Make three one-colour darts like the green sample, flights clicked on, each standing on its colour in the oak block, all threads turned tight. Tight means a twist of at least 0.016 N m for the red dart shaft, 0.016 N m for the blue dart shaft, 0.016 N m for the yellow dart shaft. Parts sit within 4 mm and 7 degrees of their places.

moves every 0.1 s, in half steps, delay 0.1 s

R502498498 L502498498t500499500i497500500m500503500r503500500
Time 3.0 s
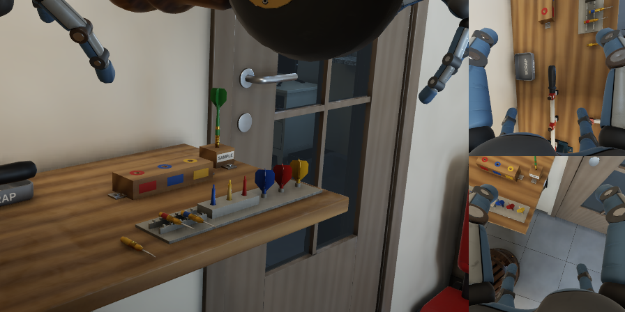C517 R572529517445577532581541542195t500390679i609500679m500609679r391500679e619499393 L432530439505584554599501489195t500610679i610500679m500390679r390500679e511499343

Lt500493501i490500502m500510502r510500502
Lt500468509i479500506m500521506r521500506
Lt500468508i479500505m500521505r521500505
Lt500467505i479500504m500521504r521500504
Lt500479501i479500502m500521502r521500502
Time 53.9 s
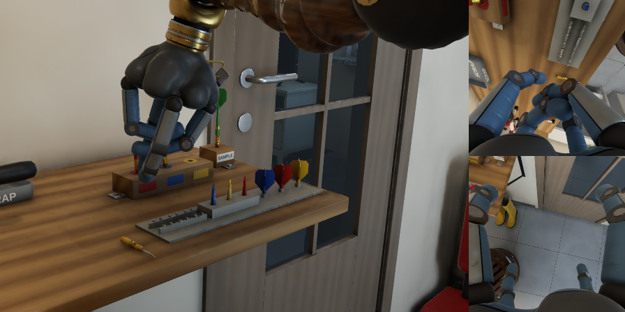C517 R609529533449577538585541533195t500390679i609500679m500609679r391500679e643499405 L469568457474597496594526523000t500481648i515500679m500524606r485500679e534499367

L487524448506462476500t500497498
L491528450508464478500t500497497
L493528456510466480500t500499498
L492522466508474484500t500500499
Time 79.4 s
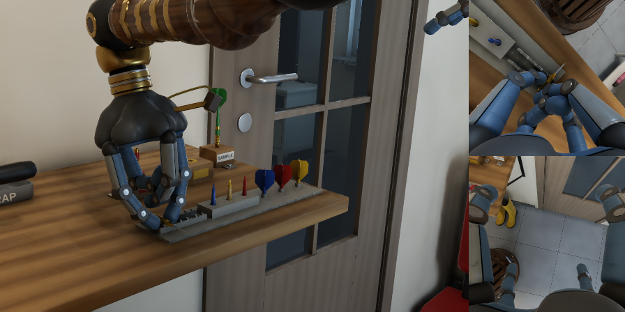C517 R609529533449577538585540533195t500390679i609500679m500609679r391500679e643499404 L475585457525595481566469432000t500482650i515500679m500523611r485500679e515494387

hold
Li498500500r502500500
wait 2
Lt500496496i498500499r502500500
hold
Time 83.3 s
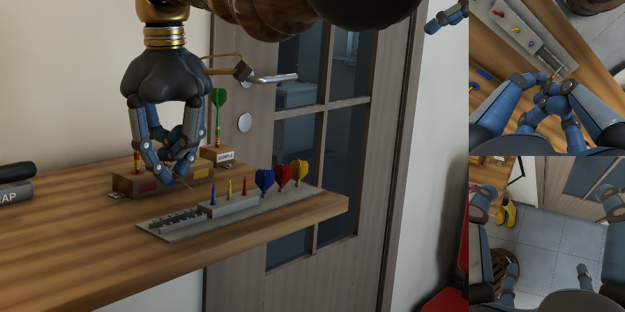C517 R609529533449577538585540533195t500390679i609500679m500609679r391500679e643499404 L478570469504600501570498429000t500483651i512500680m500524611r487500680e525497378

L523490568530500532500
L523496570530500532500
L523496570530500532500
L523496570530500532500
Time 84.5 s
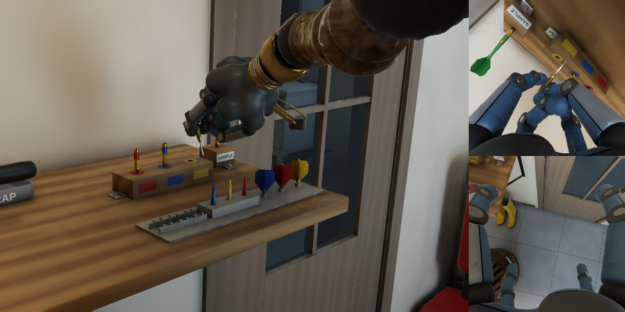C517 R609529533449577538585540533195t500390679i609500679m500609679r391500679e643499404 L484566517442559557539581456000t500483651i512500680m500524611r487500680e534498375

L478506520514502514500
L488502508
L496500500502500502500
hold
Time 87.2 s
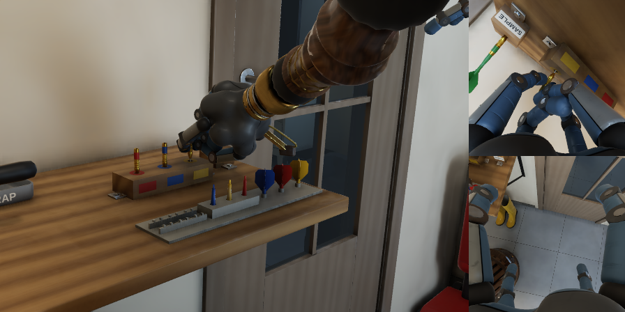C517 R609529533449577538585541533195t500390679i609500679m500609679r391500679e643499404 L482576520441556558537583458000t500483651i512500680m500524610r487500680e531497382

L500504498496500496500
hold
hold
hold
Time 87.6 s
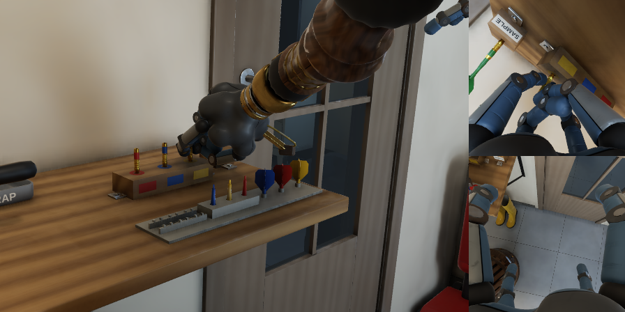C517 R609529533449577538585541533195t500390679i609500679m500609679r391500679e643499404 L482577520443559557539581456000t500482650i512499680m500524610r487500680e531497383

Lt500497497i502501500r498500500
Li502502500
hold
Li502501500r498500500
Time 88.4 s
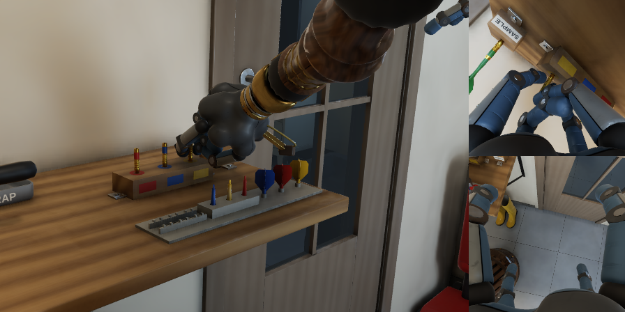C517 R609529533449577538585541533195t500390679i609500679m500609679r391500679e643499404 L482577520443559557539581456000t500482650i515501679m500525610r484500680e531497383

hold
Lt500498497m500501500
Lt500498498
hold
L500496496t500509511i502500499m500496528r498500500
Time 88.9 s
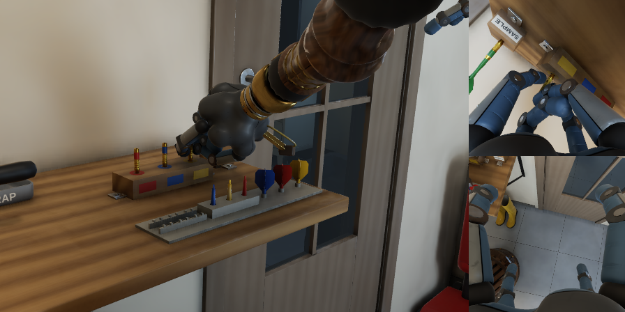C517 R609529533449577538585541533195t500390679i609500679m500609679r391500679e643499404 L482577520443559557539581456000t500482650i515500679m500523610r486500679e531497383

L504492492t500530526i505500499m500461567r495500500
L510484486t500531524
L518476476500498498500t500528516m500458555
L522468470498494496500t500510504m500470524
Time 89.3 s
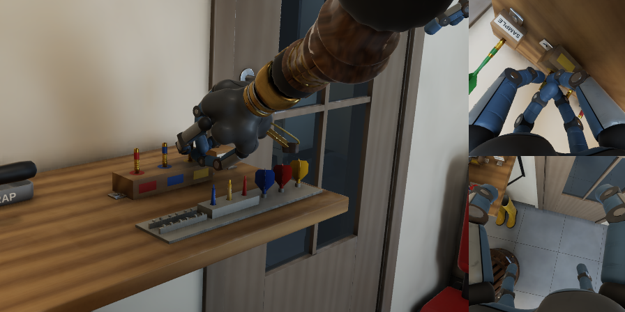C517 R609529533449577538585541533195t500390679i609500679m500609679r391500679e643499404 L484574517443560556540580456003t500517678i519500678m500494671r481500679e533498379

L521472462492488490500t500502500m500486507
L515474462488482486500t500498498
L509480460484478480500t500499499m500498501
L507482460482476478500m500499501
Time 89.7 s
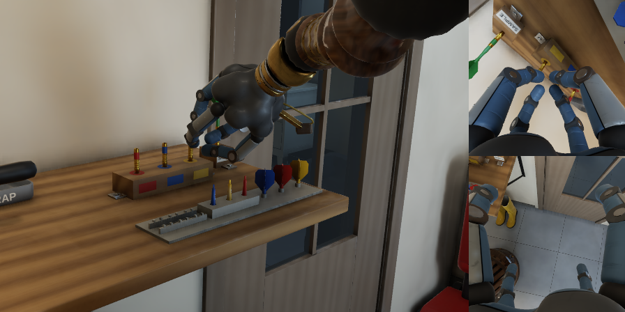C517 R609529533449577538585541533195t500390679i609500679m500609679r391500679e643499404 L488569510443568547551574455019t500519678i520500678m500481678r481500679e534498375

L505486460482474476500
L505490458484472474500
L505494456486472472500
L505498454488474470500
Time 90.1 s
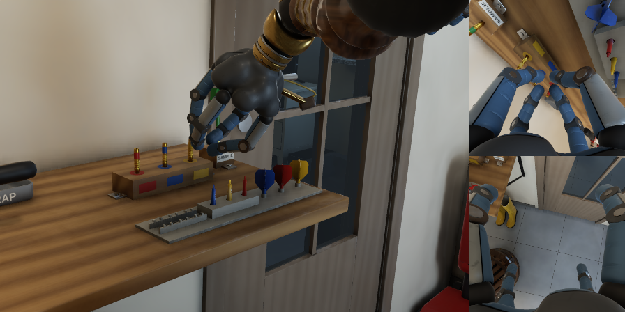C517 R609529533449577538585541533195t500390679i609500679m500609679r391500679e643499404 L489567499452584526574554460020t500520678i520500678m500480679r481500679e533498377

L503500456490474470500
L503502456490472470500
L503502456488472470500
L503502454490474470500
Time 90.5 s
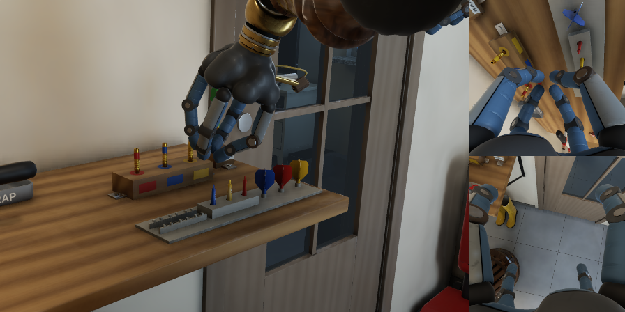C517 R609529533449577538585541533195t500390679i609500679m500609679r391500679e643499404 L491568490466593513589536472020t500520678i520500678m500480679r481500679e532498378

L503502456490474470500
L503506454490474470500
L501506458494474472500
L501508460496476474500
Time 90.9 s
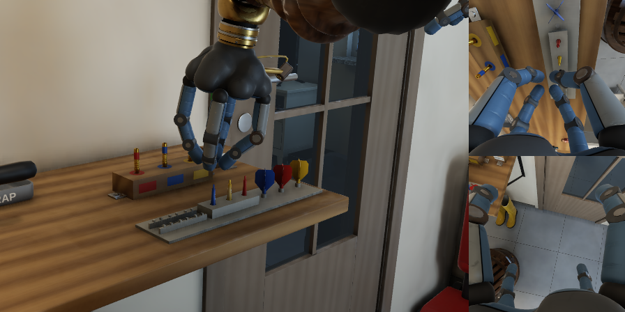C517 R609529533449577538585541533195t500390679i609500679m500609679r391500679e643499404 L492569480486599502598514488020t500520678i520500678m500480679r481500679e530498378

L502506470498482480500
L500502478498488486500
hold
L500500496
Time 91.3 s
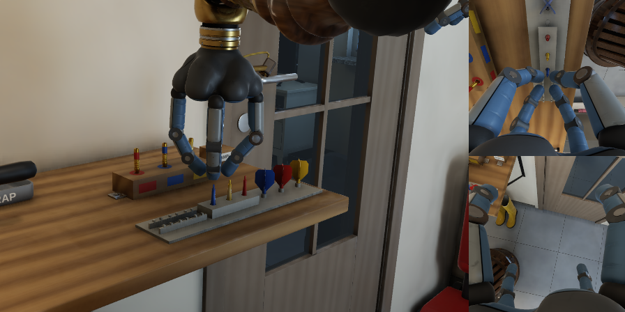C517 R609529533449577538585541533195t500390679i609500679m500609679r391500679e643499404 L493571475499600500600501500020t500520678i520500678m500480679r481500679e530498376

hold
hold
L502506498
L502516498
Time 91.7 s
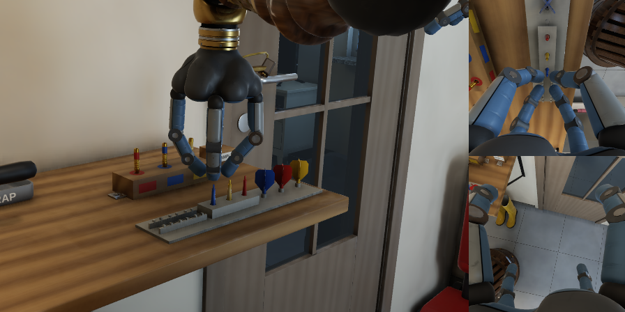C517 R609529533449577538585541533195t500390679i609500679m500609679r391500679e643499404 L493571475499600500600501500020t500520678i520500678m500480679r481500679e530498377

L500526498
L500530498
L500528498
L500524498
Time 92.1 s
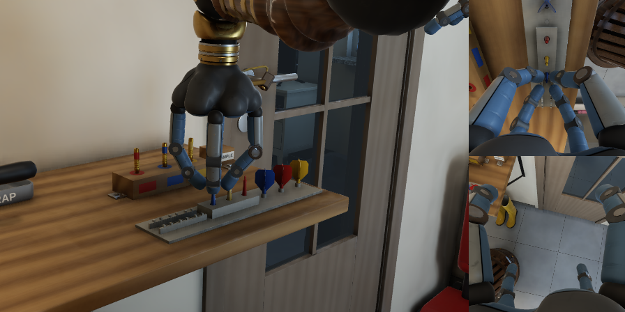C517 R609529533449577538585540533195t500390679i609500679m500609679r391500679e643499404 L493577475500600500600500500020t500520678i520500678m500480679r481500679e529498377

L502518498
L502512498
L500506498
hold
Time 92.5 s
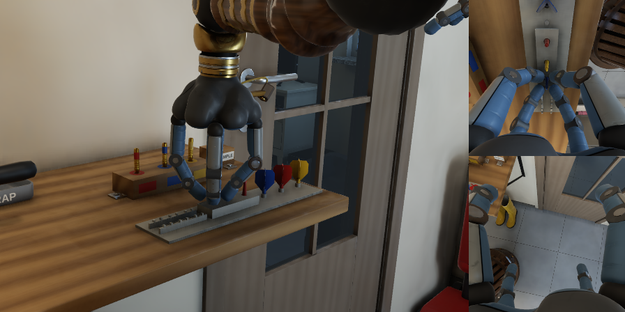C517 R609529533449577538585540533195t500390679i609500679m500609679r391500679e643499404 L493581475499600500600501500020t500520678i520500678m500480679r481500679e529498377

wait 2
Lt500496500i496500500m500505500r505500500
hold
Lt500496500i496500500m500505500r505500500
Lt500496500i495500500m500506500r505500500
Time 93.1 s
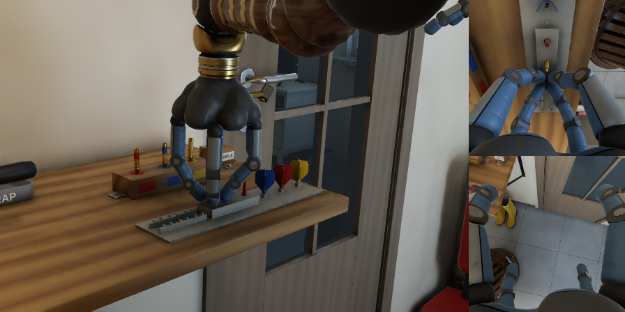C517 R609529533449577538585541533195t500390679i609500679m500609679r391500679e643499404 L493581475499600500600501500014t500517678i518500679m500483679r484500679e529498377

Lt500496500i495500500m500506500r505500500
Lt500496500i495500500m500506499r506500499
Lt500496500i495500500m500507499r506500499
Lt500495500i494500499r506500499
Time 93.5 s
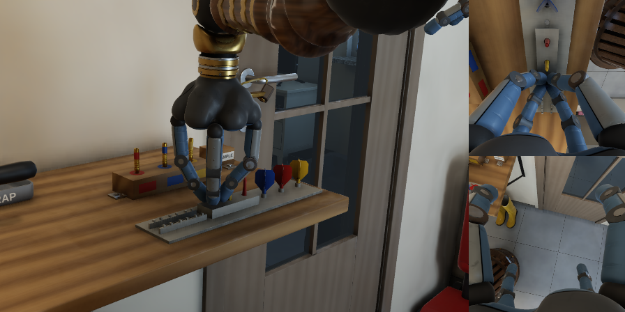C517 R609529533449577538585541533195t500390679i609500679m500609679r391500679e643499404 L493581475499600500600501500004t500512679i513500679m500489680r489500679e529498377

Lt500496498i493500496m500507496r507500496
Lt500489492i483500488m500518487r518500488
Lt500482487i473500480m500528479r527500480
Lt500481487i472500480m500529479r529500479
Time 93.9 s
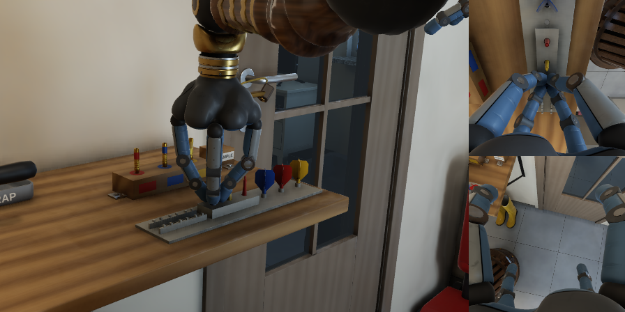C517 R609529533449577538585541533195t500390679i609500679m500609679r391500679e643499404 L493581475499600500600501500001t500511679i511500679m500490679r490500679e529498377

L500496498t500482488r528500480
L502490498
L500478500500496498500
L496468506500488498500
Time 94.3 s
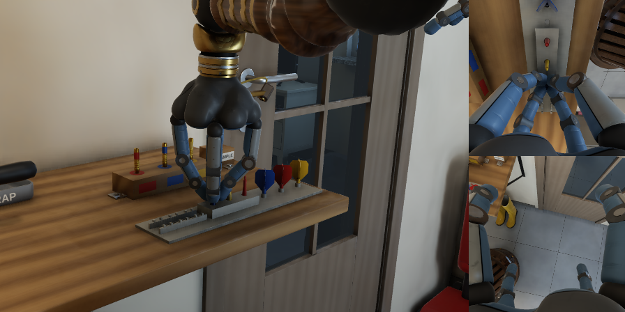C517 R609529533449577538585540533195t500390679i609500679m500609679r391500679e643499404 L493580475499600500600501500000t500510678i510500678m500491679r491500679e529498377

L486456520500472500500
L474448536500452500500
L463446554500434500500
L457448565500420500500
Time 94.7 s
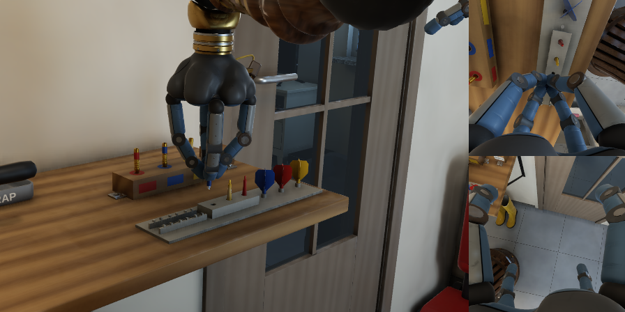C517 R609529533449577538585541533195t500390679i609500679m500609679r391500679e643499404 L489570481500600500596500528000t500510678i510500678m500491679r491500679e525496385

L453452571500416500500
L449460573500414500500
L449470573500416500500
L451482571502420500500
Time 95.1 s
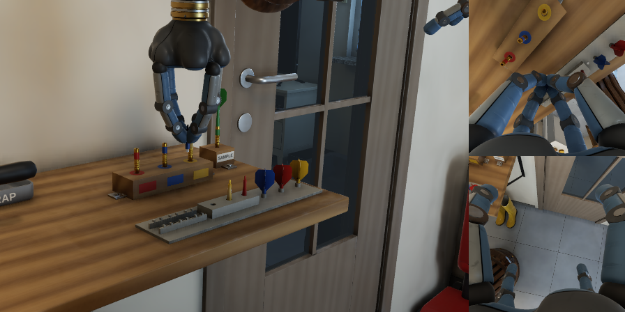C517 R609529533449577538585540533195t500390679i609500679m500609679r391500679e643499404 L480562495500600500566500575000t500510678i510500678m500491679r491500679e520491399

L461494561502432502500e469460570
L471500542502452502500
L482502522502474502500
L494500506502490502500
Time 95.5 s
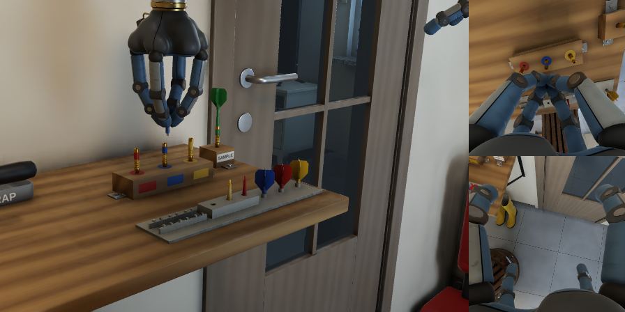C517 R609529533449577538585540533195t500390679i609500679m500609679r391500679e643499404 L471560509500600500521500598000t500510678i510500678m500491679r491500679e514483414

hold
hold
hold
hold
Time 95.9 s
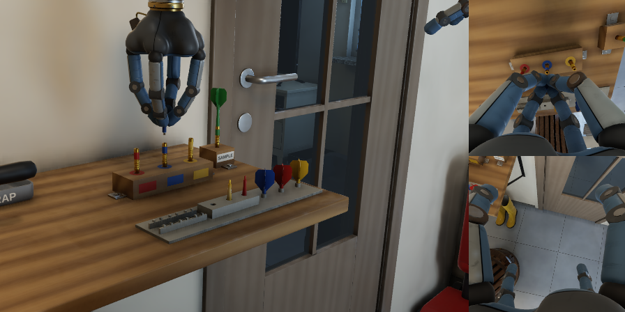C517 R609529533449577538585540533195t500390679i609500679m500609679r391500679e643499404 L470560510500600500517500599000t500510678i510500678m500491679r491500679e513482415

L500504498
L500508498
L500512498500500498500
L500514498
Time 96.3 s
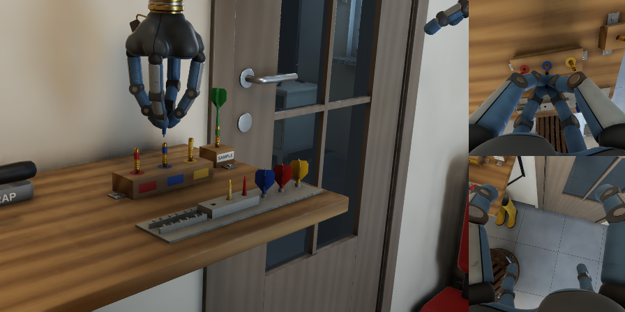C517 R609529533449577538585540533195t500390679i609500679m500609679r391500679e643499404 L470562510500600500517500599000t500510678i510500678m500491679r491500679e513482415

L498512498500500500500
L500508496i473499481m499528480
L500504496
L500506498500506500500
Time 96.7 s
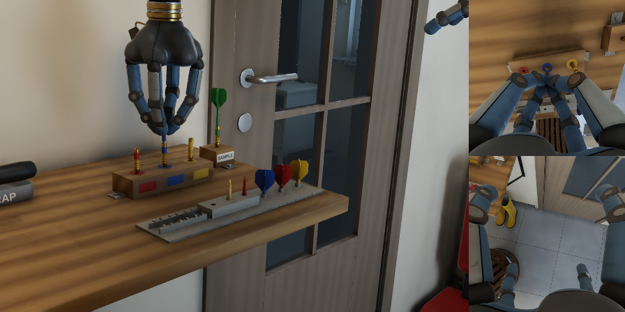C517 R609529533449577538585540533195t500390679i609500679m500609679r391500679e643499404 L470564510500600500517500599000t500510678i510500678m500491679r491500679e513481415

L500506498500540500500
L500506496500578500500
L500506496500596500500
L500506496500598500500
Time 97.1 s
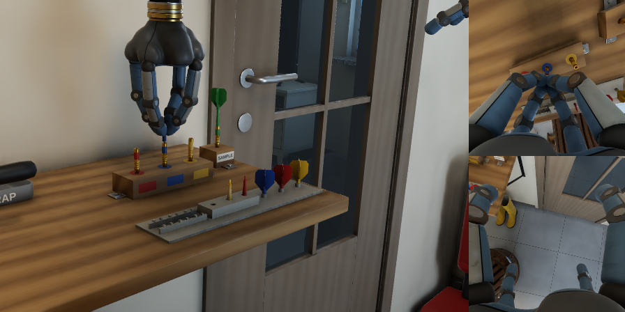C517 R609529533449577538585541533195t500390679i609500679m500609679r391500679e643499404 L470564510500600500545500589000t500510678i510500678m500491679r491500679e512481415

L500504496500598500500
L500504496500598500500
L500506498500598500500
L500504498500598498500
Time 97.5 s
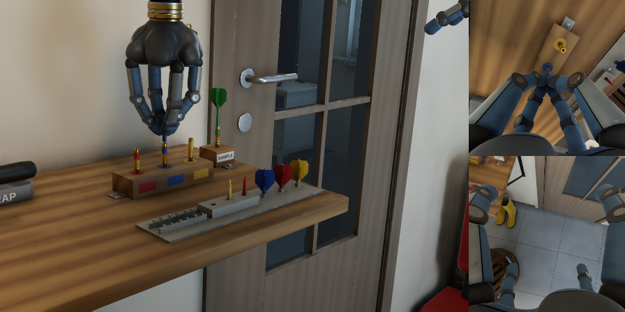C517 R609529533449577538585541533195t500390679i609500679m500609679r391500679e643499404 L470564510500600500594500535000t500510678i510500678m500491679r491500679e509481414

L502504496500600498500
L500504496500602500500
L500504496500602500500e476494498
L500504496500602500500
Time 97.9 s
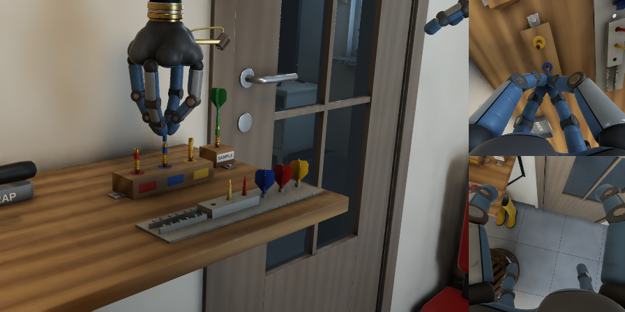C517 R609529533449577538585541533195t500390679i609500679m500609679r391500679e643499404 L470564510500600500592500462000t500510678i510500678m500491679r491500679e506481413

L500504496500602500500
L502504496500604500500
L502504496500604500500
L502504496500602498500
